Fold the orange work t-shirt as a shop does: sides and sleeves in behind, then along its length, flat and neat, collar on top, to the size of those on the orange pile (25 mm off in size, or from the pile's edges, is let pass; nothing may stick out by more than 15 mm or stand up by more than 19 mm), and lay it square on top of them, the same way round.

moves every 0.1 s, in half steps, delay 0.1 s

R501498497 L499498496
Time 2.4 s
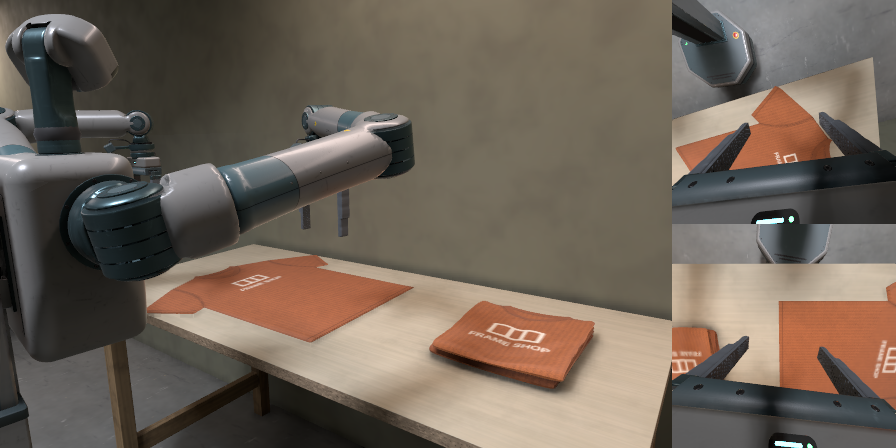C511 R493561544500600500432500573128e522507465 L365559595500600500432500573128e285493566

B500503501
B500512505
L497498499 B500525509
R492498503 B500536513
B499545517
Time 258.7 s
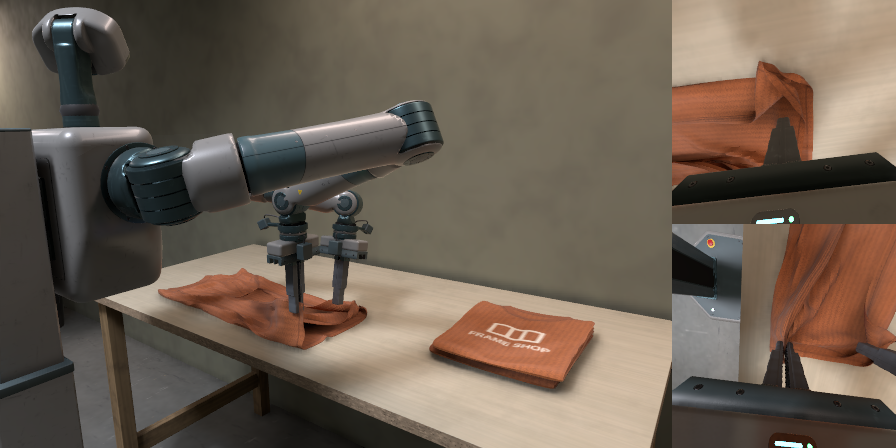C511 R475605525500600500563500578005e535501476 L499614559487598484577500436000e425532584

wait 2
L490514495
R498500501 L485530491
R499502503 L480542487e496526501
R501502504 L481544486e496526498
L485536488e498522497
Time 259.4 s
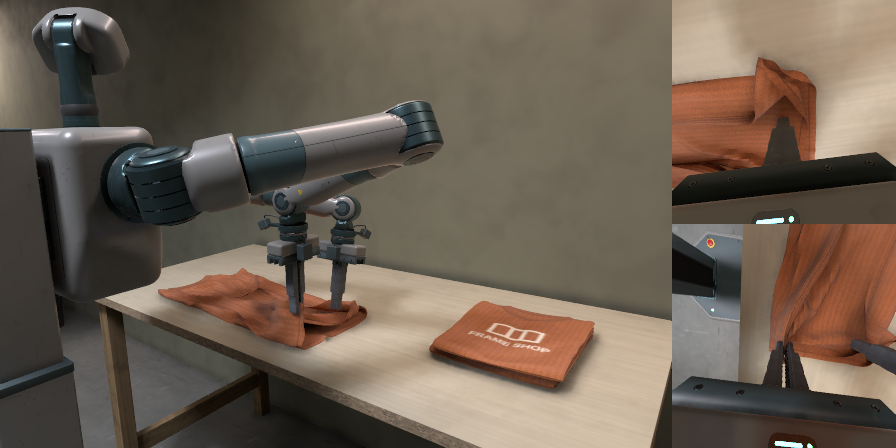C511 R476605525500600500563500578005e535502476 L497619558487598484577500436000e424535585

R499500503 L488528493e499520496
L491518497e502512496
L494512499
hold
hold
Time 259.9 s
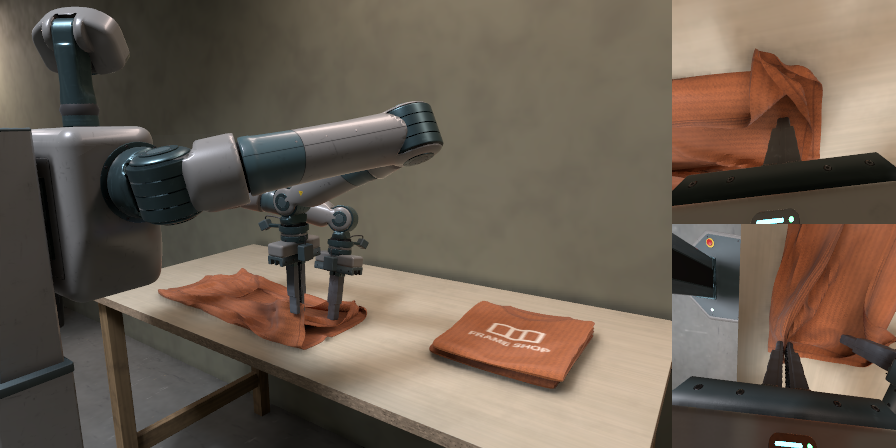C511 R476606525500600500563500578005e535502477 L496624557487598484577500436000e424537585

hold
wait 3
R497498502
hold
hold
hold
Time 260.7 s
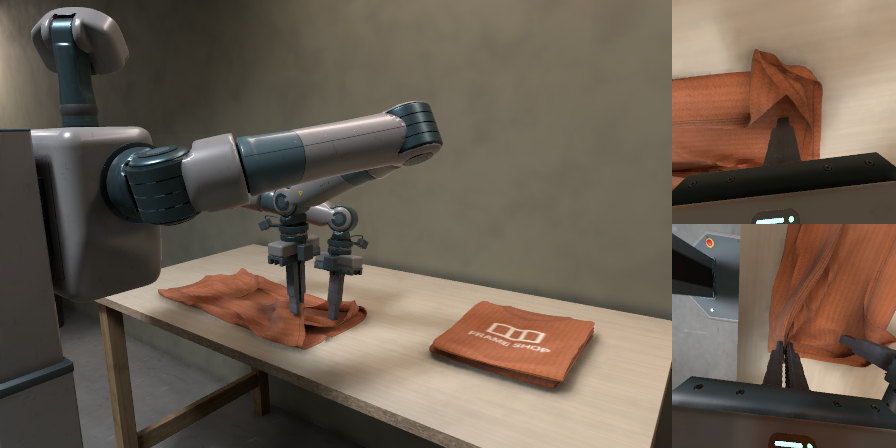C511 R476606526500600500563500578005e534502477 L496624557487598484577500436000e424537585

hold
R499498498502500499496
hold
R495498496498500501500
R494496494497500502500
R492494491495500503500
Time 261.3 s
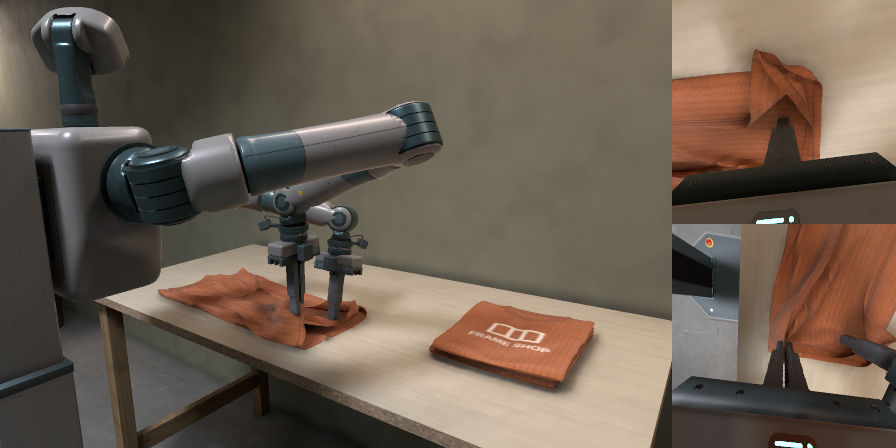C511 R475605525499600500563501578004e535502477 L496624557487598484577500436000e424537585

R491494489495500503509
R490494488493500504500
R489494486493500504509
R490492485493500504500
R490492485493500504500
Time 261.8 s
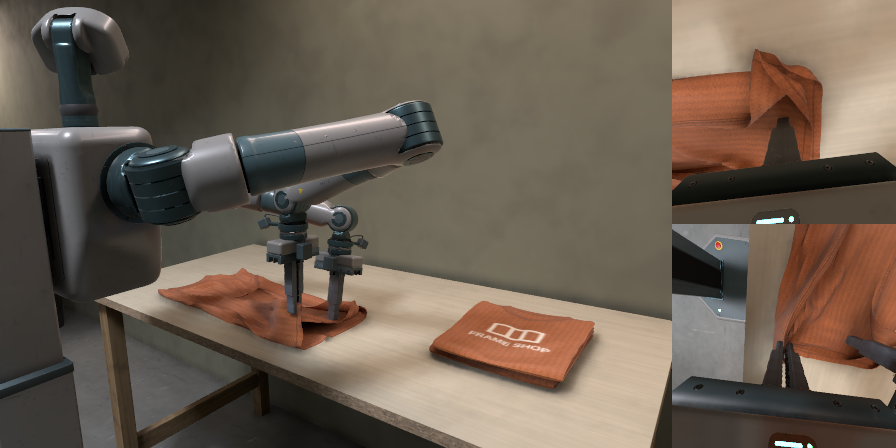C511 R474604523496600495563506577006e535502476 L496624557487598484577500436000e424537585

R490492485493500504500
R487492484493500504500
R487494484494500506500
R489494483494500506509
R489494483494500506500
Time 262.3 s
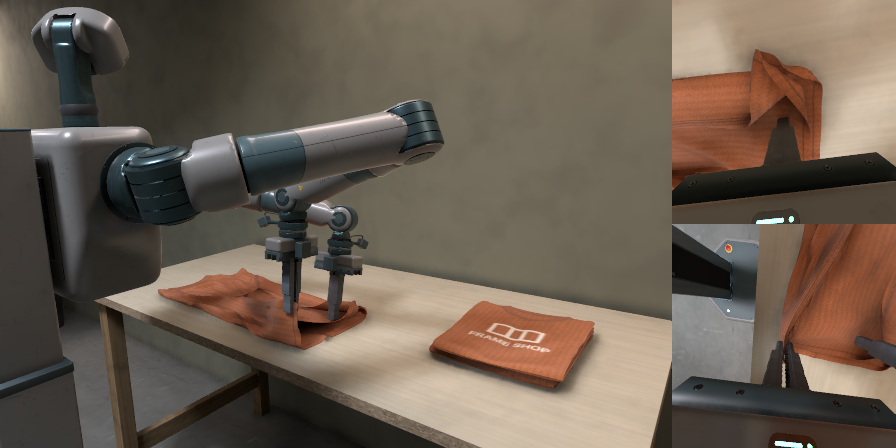C511 R472603520493599491563511577006e535502475 L496624557487598484577500436000e424537585

R490492485495500503500e499494498
R490492485495500503500
R491494487495500503500
R490494485495500503500
R491496487495500503500
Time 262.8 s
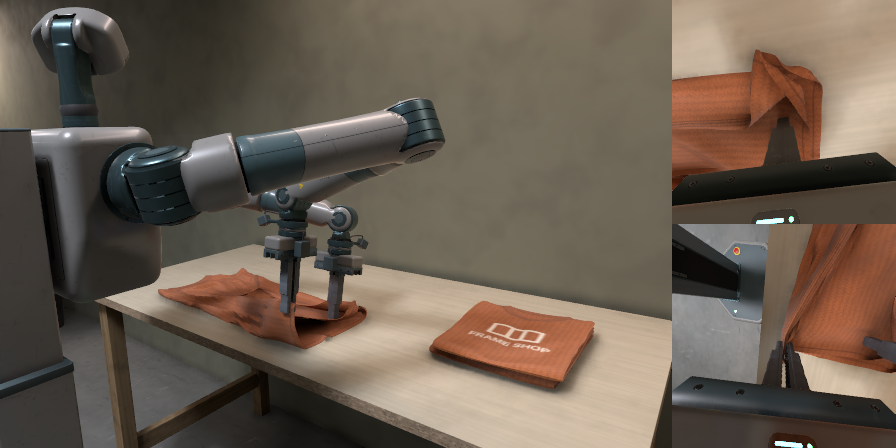C511 R471602517490599488563516576006e535501474 L496624557487598484577500436000e424537585

R492496491
hold
hold
hold
hold
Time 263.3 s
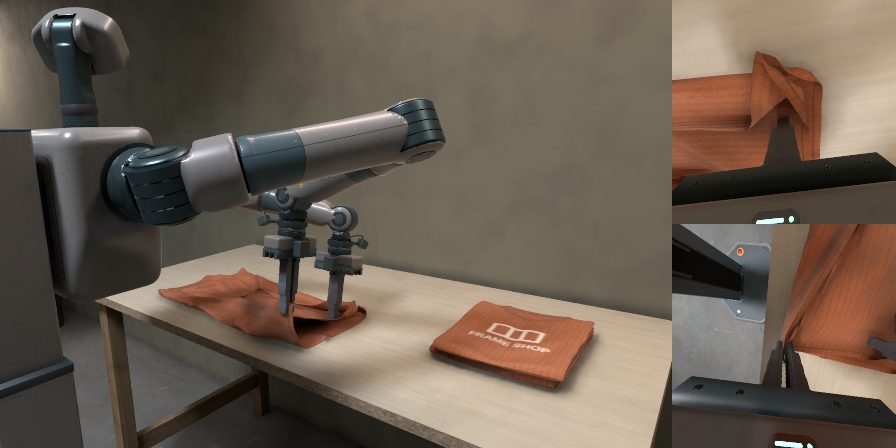C511 R470602516489599487563517576006e535501474 L496624557487598484577500436000e424537585

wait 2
R496498498498500501509
hold
R495496496
R494496494497500502509
R495496492
R493496490497500502509
R493494490495500503500
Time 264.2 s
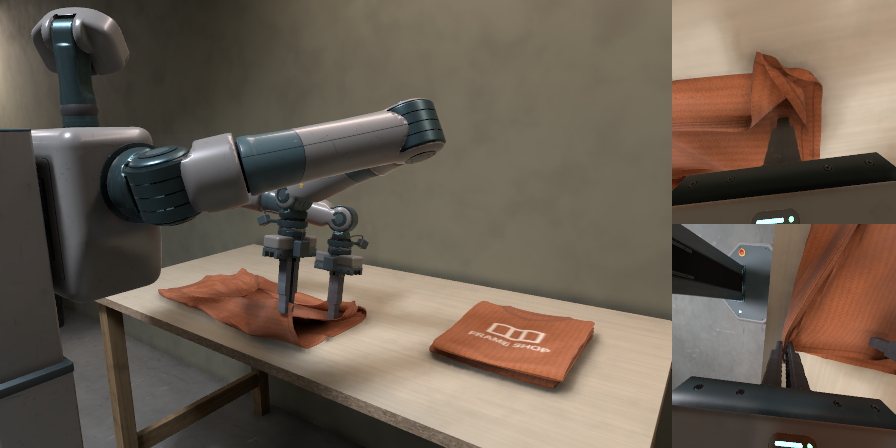C511 R470602515489598486563518576007e535501474 L496624557487598484577500436000e424537585

R491494489496500505509
R491494489496500505500
R490494488495500503509
R490494488495498503500
R491494489495498503509
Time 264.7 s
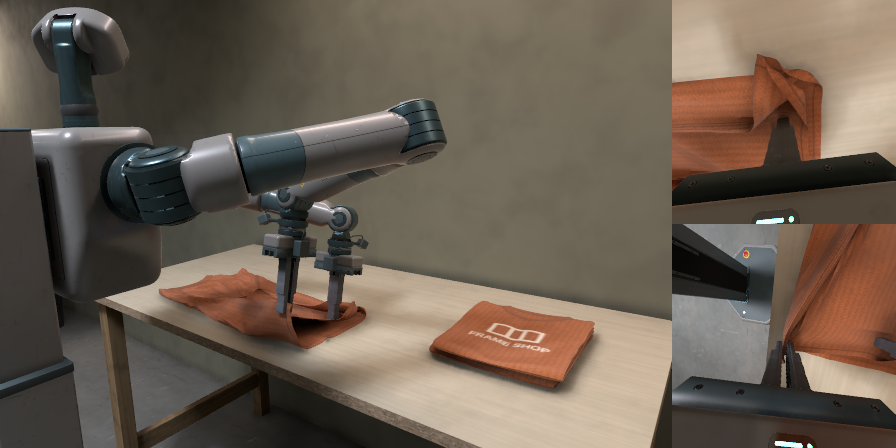C511 R469601514486598484562521575008e536501473 L496624557487598484577500436000e424537585

R491494489495498503500
R490494488493500504509
R490494488
R493496493496500505500
R494496494
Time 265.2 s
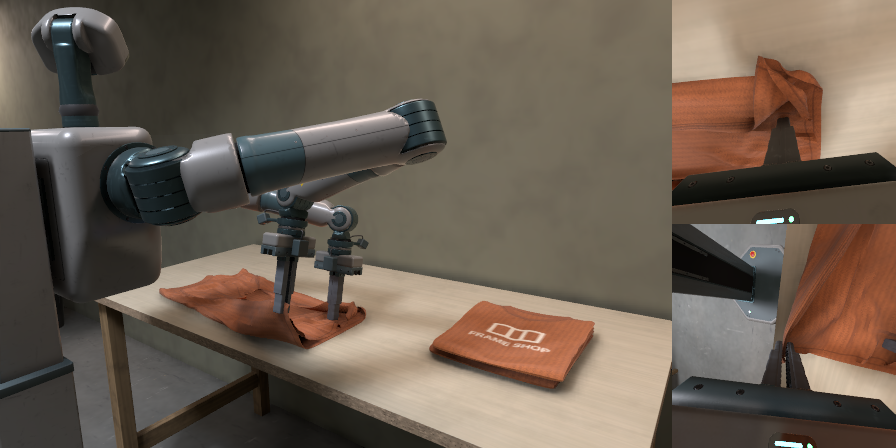C511 R468600511484597480561525575008e536501473 L496624557487598484577500436000e424537585

R494496494497500502500
R495496496498500501500
R496498498
hold
hold
hold
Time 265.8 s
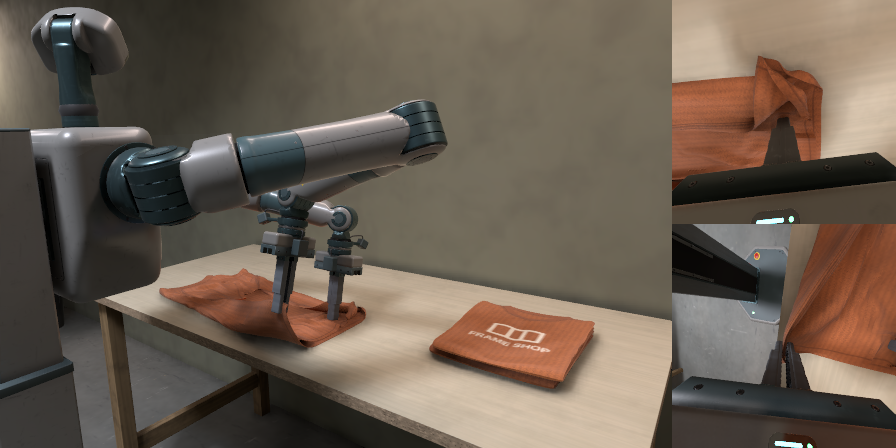C511 R467600510483596479561527574008e536502472 L496624557487598484577500436000e424537585

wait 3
R497498499500500500497 L497498499
L498492501
L499482503
R498498501 L501472504
L499460506
R498500501 L498452508
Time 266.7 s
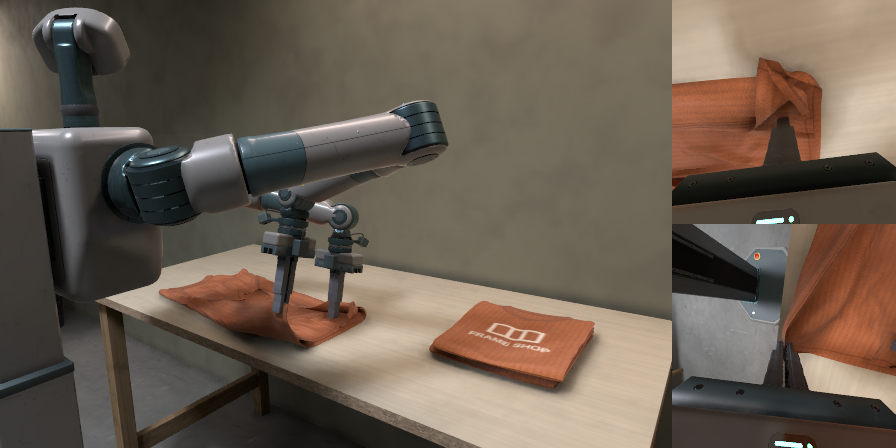C511 R467600510482596479561528574005e536502472 L496621557487598484577500436000e424535586

R498502501502500499507 L495442518502500499500
R499504503 L490434525503500498500
R503506505502500496500 L484432530e480456528
R507508507504500495500 L479436533503500498500e475456531
R509510511507500493500 L467448538503500498500e467460538
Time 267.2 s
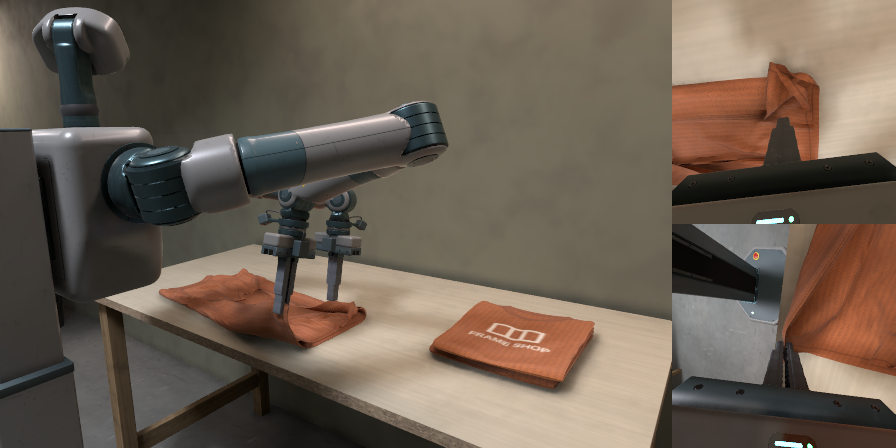C511 R468601511483596480561526575005e536502473 L495609562488598486577500436000e420526591

R512512511509500492500 L459458543505500497510
R513512513509500492500 L448466553505500497507
R515512516509500492500e502500499 L437468560505500497500
R515514516509500492500e499502503 L424470571505500497505
R516514518511500491500e502502499 L414472577505500497509
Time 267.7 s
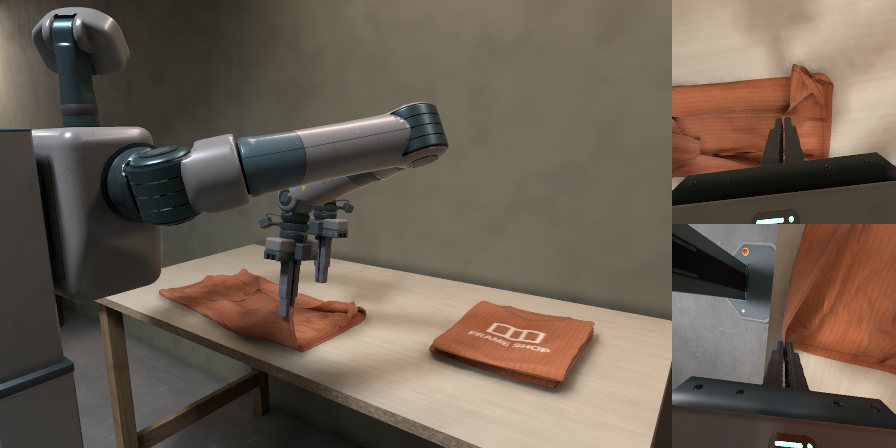C511 R471604514488598485562519576005e536502472 L486601572491599490577500436005e408520603

R518514517511500491500e500506500 L406476583503500498500
R519514519511500491500e502508499 L401478586502500496504
R520516520511500491500e501508502 L398480588503500498500
R520516520511500491500 L396484587505500497503
R520516520512500490500 L399490583505500497500
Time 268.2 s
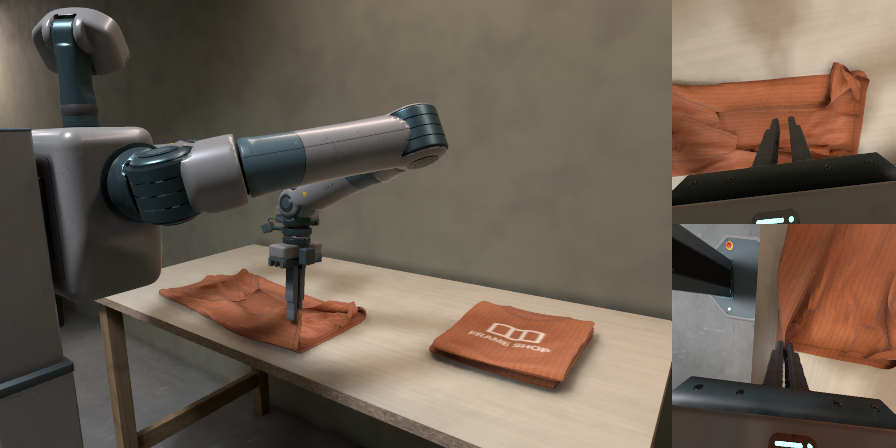C511 R475607518494600493563509577005e536504472 L466596590494600493577500437020e386515617

R520518520512500490500 L402492580503500498503e393490541
R520520520512500490500 L405496578503500498500
R520520520512500492500 L408498574503500498500
R520522520512500492500 L410502571
R519522519511500491500 L412504570503500498505
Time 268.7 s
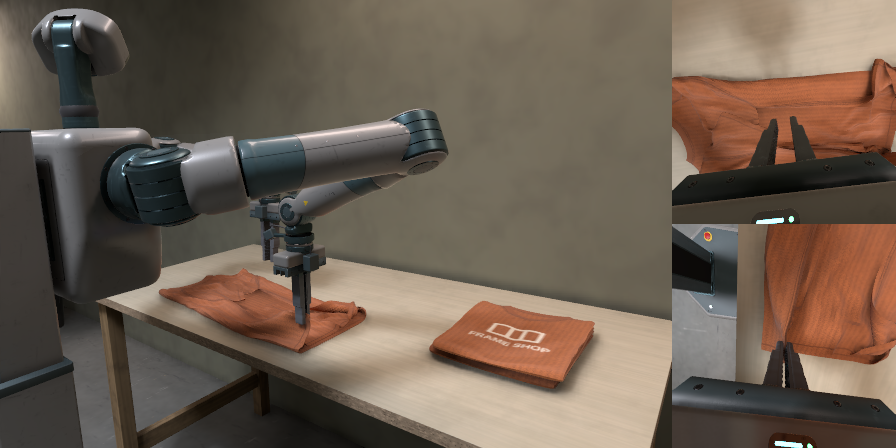C511 R480612523501600501563499577005e537507472 L446595607497600496577500436023e362514625

R517522515509500492500 L413506568e412500515
R515520512507500493500 L415508567503500498500
R512518511507500493500 L416510565
R511518510507500496500 L419510562503500498503
R509518506507500496500e499512506 L421512561
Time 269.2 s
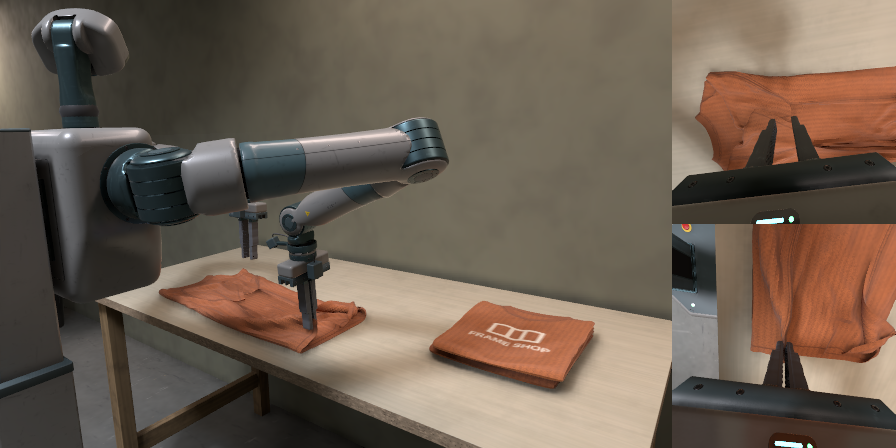C511 R484616526506600507563490577005e537511472 L428597622499600497577499436031e343515627

R508516505505500497500 L424514559504500499500
R506514506505500497500 L427516557
R505514504 L429518556503500501503
R504512502503500498500 L432516554502500499500
R503512501 L440516547e453506495
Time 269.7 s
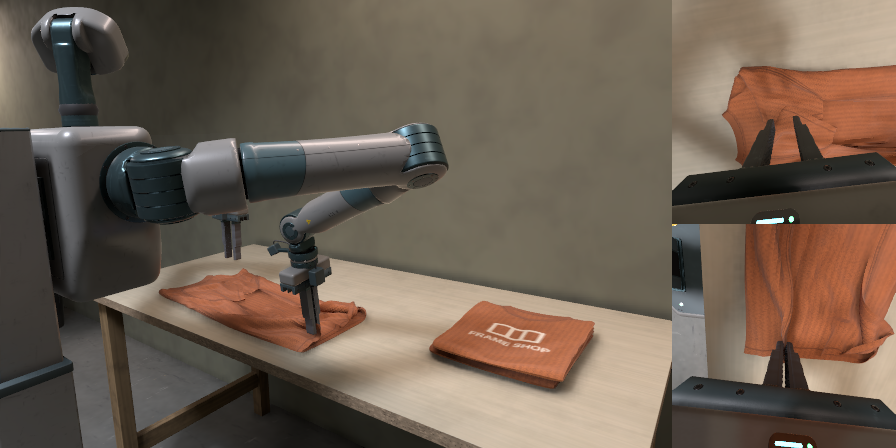C511 R485620527508599510563487577005e537513473 L412601635499600499577500436034e328517627

L459510532502500499500
R502504499
hold
hold
L499498498
